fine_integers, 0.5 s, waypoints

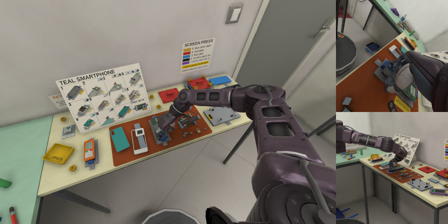R 466 -139 23, -1 8 -100, -12 99 8, 18, tips 13 18 90, 14 61 91, 5 37 62, -8 33 56, -18 33 50. Base. Head -20 49. Camera 125 -30 581, 62 -23 -75, -34 -94 0
46572,-13904,2252,1903,-31280,-1227,1836,1342,1784,9010,1375,6096,9144,542,3664,6235,-787,3339,5561,-1820,3270,5018,0,0,0,-3522,8488

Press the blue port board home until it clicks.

46315,-14023,2052,-828,-31471,-1242,1930,1367,1760,9095,1331,6154,9143,543,3666,6246,-786,3340,5569,-1812,3271,5027,2,-12,0,-3516,8490
